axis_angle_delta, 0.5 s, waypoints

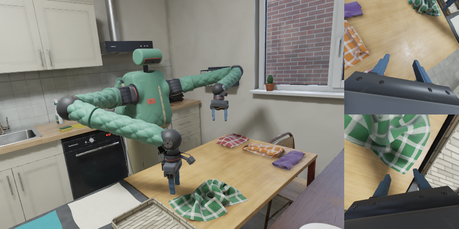R 841 -407 206, 0 0 -100, 57 -82 0, 61. L 639 140 347, 38 -45 -81, -63 -77 13, 63. Base. Camera 1498 -898 707, -77 60 -23, 63 78 -8

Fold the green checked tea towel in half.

right position: -0.9 -1.1 -4.4; rotation: 0.02 0.05 -1.00 0.9
left position: 3.1 -4.5 1.8; rotation: -0.31 -0.91 -0.26 19.1; gripper: 5.9
base: 0.0 0.0 0.0
